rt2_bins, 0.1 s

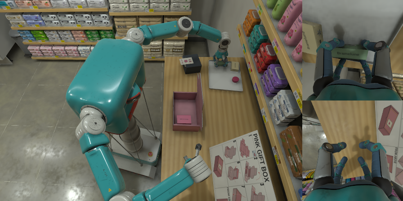R 473 -281 1032, 0 22 -98, 69 -70 -16, 44, tips 0 -29 123, 29 0 123, 0 29 123, -29 0 123. L 568 554 883, 11 2 -99, -51 -86 -7, 57, tips 0 35 123, 35 0 123, 0 -35 123, -35 0 123. Base. Camera 388 -497 1891, -19 51 -84, 96 27 -5

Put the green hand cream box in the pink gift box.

0 128 128 128 128 128 128 164 128 128 128 128 128 128 128 128 128 128 128 128 128 128 128 128 128 128 140 128 128 128 128 128 128 128 128 128 128 128 128 128 128 128
